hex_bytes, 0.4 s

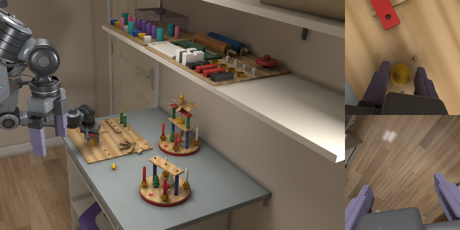R -277 460 853, 0 100 0, -23 0 -97, 94. L -385 997 1885, 6 90 43, 99 0 -13, 40. Base. Camera 1043, 2 41 91, 100 -4 0

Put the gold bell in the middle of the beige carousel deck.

8008008008008008000008048007FA800800800C8C800800800
